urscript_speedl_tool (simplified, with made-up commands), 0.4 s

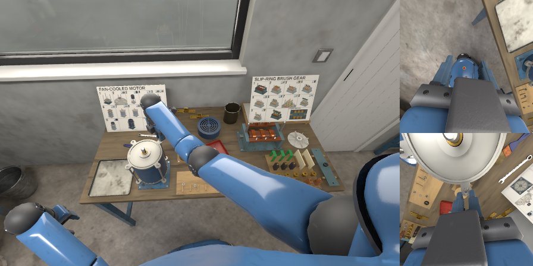R -188 686 497, 0 100 0, -74 0 67, 14. L -498 729 124, -14 98 10, 58 0 81, 58. Base. Head -13 53. Camera 953, 0 80 60, 100 0 0

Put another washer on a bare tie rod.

right: speedl(in_tool([0.001, 0.002, 0.019, 0.00, 0.00, 0.00]), a=5)
right: rq_move(224)
left: speedl(in_tool([0.000, 0.000, 0.000, 0.00, 0.00, 0.00]), a=5)
left: rq_move(99)
set_base([0.000, 0.000, 0.000])
set_head([0.00, 0.00])
